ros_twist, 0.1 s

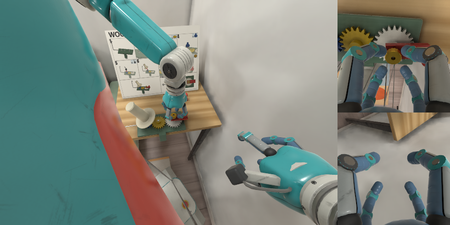R 316 11 954, 46 46 -76, 88 -12 46, 56, tips 0 -35 123, 34 0 123, 0 34 123, -34 0 123. L 296 264 830, -1 -1 -100, 93 37 -1, 34, tips 0 24 123, 23 0 123, 0 -23 123, -23 0 123. Base. Head 54 54. Camera 119 59 1206, 35 47 -81, 81 -59 0

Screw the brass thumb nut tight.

right_twist: {linear: {x: 0.000, y: 0.000, z: 0.000}, angular: {x: 0.00, y: 0.00, z: 0.00}}
right_gripper: {position: 0.056}
right_thumb: {thumb_x: 0.000, thumb_y: 0.000, thumb_z: 0.000}
right_index: {index_x: 0.000, index_y: 0.000, index_z: 0.000}
right_middle: {middle_x: 0.000, middle_y: 0.000, middle_z: 0.000}
right_ring: {ring_x: 0.000, ring_y: 0.000, ring_z: 0.000}
left_twist: {linear: {x: 0.000, y: 0.004, z: 0.005}, angular: {x: 0.02, y: 0.07, z: 2.05}}
left_gripper: {position: 0.034}
left_thumb: {thumb_x: 0.000, thumb_y: 0.000, thumb_z: 0.000}
left_index: {index_x: 0.000, index_y: 0.000, index_z: 0.000}
left_middle: {middle_x: 0.000, middle_y: 0.000, middle_z: 0.000}
left_ring: {ring_x: 0.000, ring_y: 0.000, ring_z: 0.000}
cmd_vel: {linear: {x: 0.000, y: 0.000}, angular: {z: 0.00}}
head: {pan: 0.00, tilt: 0.00}
